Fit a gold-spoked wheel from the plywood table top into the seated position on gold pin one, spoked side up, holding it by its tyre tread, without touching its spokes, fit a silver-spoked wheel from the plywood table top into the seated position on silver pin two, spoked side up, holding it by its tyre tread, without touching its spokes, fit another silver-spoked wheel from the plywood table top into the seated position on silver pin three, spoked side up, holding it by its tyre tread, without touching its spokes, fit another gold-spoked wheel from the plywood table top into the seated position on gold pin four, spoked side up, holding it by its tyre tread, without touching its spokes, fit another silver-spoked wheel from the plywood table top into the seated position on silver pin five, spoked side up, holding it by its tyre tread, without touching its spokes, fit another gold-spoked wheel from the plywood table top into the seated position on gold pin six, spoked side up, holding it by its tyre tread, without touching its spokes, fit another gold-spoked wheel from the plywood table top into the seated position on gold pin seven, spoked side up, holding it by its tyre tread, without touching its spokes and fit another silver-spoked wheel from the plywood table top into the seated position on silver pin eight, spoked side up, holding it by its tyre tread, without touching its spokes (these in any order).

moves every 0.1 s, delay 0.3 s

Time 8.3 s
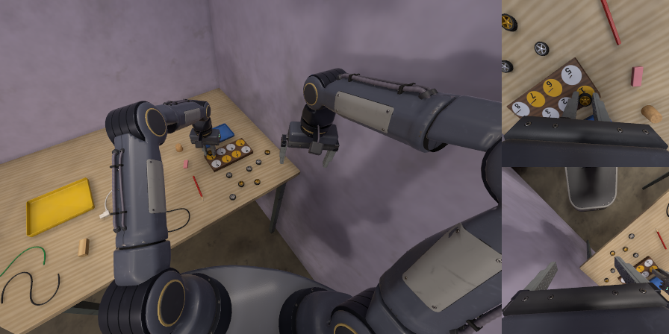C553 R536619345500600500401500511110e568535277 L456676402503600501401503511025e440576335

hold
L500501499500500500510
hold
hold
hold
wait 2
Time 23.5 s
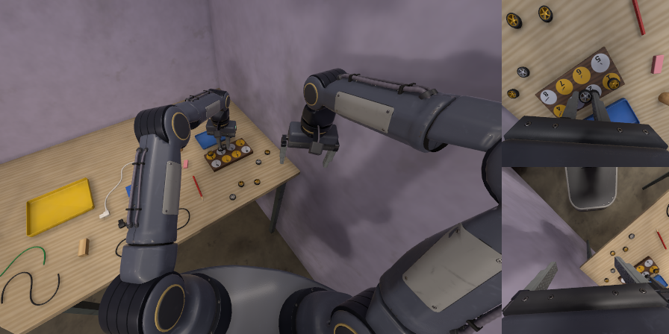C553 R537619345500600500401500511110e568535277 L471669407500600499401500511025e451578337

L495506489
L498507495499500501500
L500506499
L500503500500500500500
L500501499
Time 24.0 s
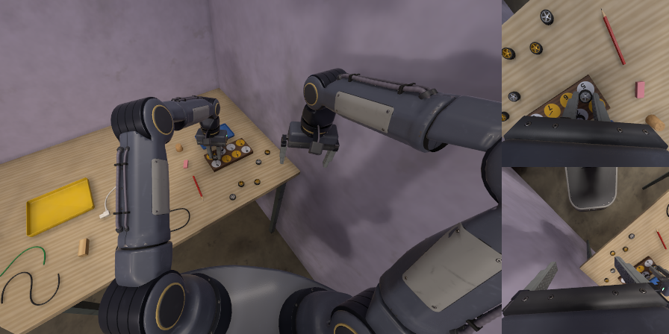C553 R537619345500600500401500511110e568535277 L462671393500599489401501511025e445573334

hold
hold
hold
L500500499
L500502499
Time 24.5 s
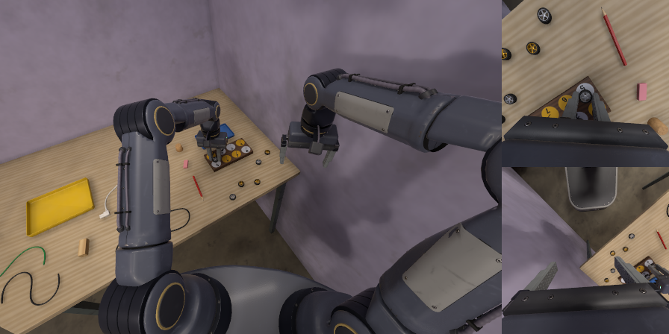C553 R537619345500600500401500511110e568535277 L462673393499599488401501511025e445574335

L500503499
L500503499
L500502499
L500503499
L500503499
L500503499
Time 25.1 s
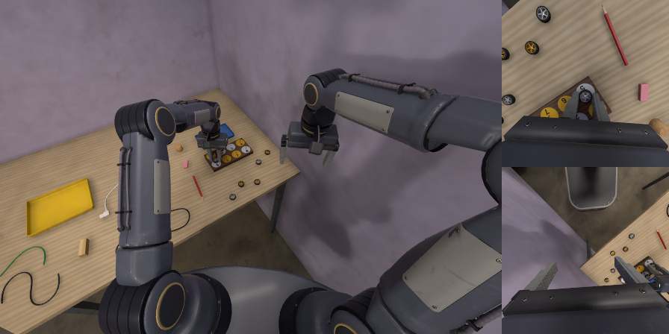C553 R537619345500600500401500511110e568535277 L462675393499599488401501511025e445575335

L500502499
hold
hold
L500500499500500500510
hold
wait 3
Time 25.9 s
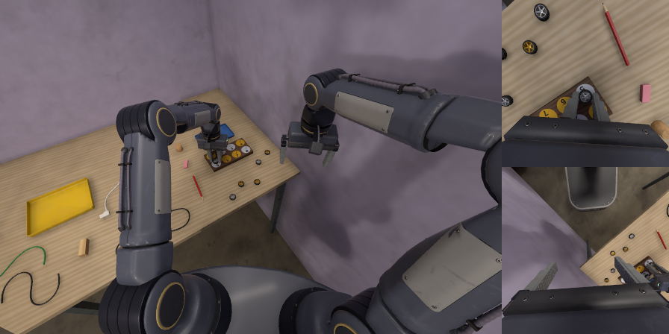C553 R537619345500600500401500511110e568535277 L462676393499599488401501511025e446576336

hold
L500495499
L500488499
L504482492501500500500
L510482480502500500500e496476486
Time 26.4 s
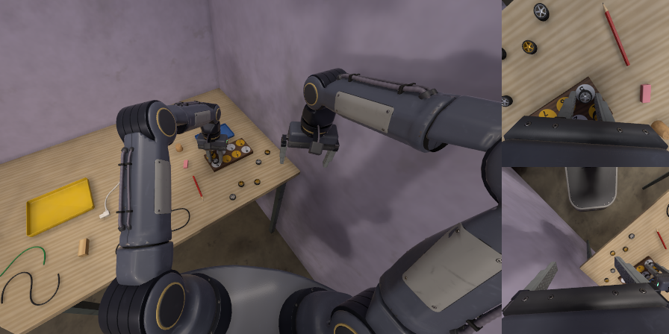C553 R537619345500600500401500511110e568535277 L462676393499599488401501511035e446576336

L517487466504500500500
L522493456506500499500
L525497449506500499500
L525499448506500500500
L525501450506500500500
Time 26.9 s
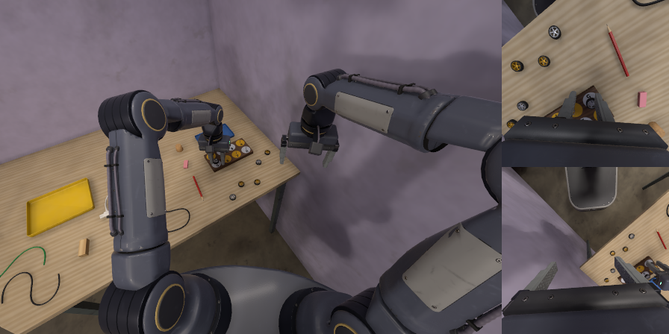C553 R537619345500600500401500511110e568535277 L466670385499600491401500511035e445566330

L523503453505500499500
L518508462504500499500
L511514476503500500500
L506517488
L502516495
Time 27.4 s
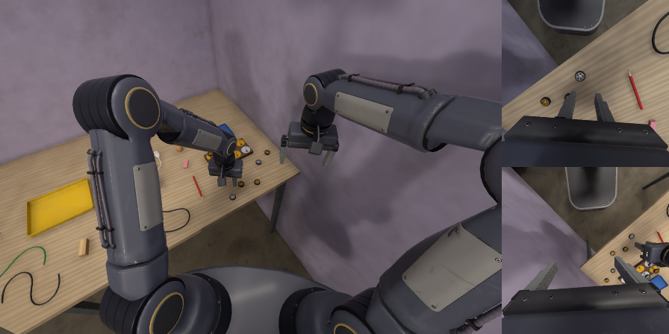C553 R537619345500600500401500511110e567535277 L480671358501600503401500511035e450551317

L500513498
L499509499
L500505499
hold
hold
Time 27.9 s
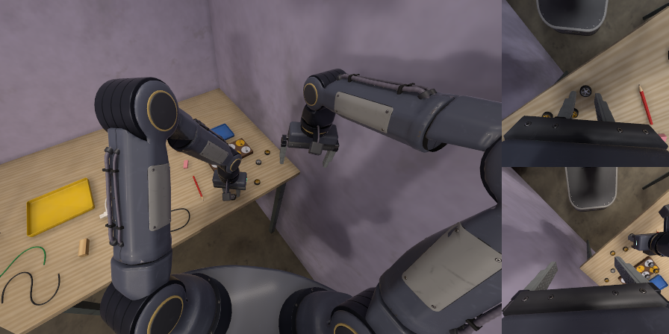C553 R537619345500600500401500511110e568535277 L482679353500600505401500511035e456552318

hold
L500506500
L500513500
L500512500
L500506500
hold
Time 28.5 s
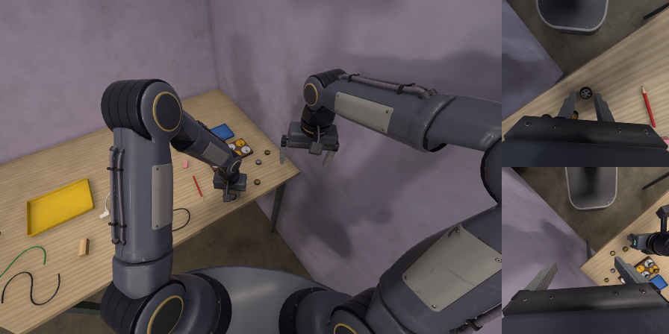C553 R537619345500600500401500511110e568535277 L482681354500600505401500511035e457554320

hold
L500499499500500500488
hold
hold
hold
L500498499500500500496
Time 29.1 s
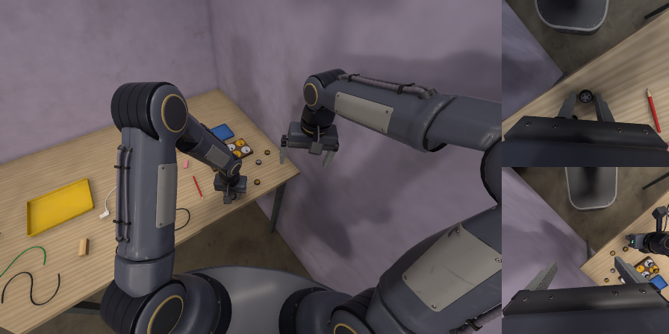C553 R537619345500600500401500511110e568535277 L482684354500600505401500511035e459556322

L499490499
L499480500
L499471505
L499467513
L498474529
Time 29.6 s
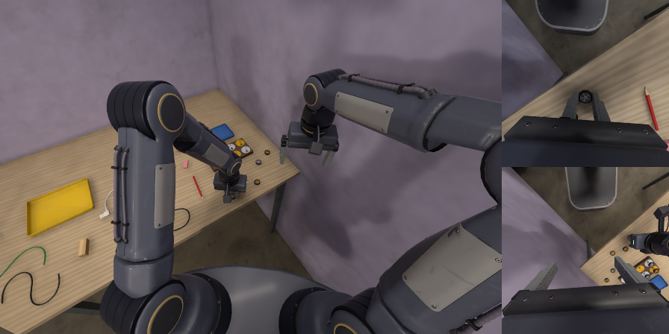C553 R537619345500600500401500511110e567535277 L482682354500600505401500511025e458555321

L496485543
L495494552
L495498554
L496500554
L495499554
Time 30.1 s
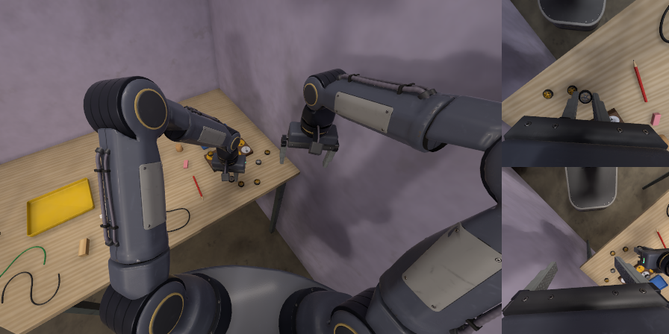C553 R537619345500600500401500511110e568535277 L481669368500600505401500511025e452553319

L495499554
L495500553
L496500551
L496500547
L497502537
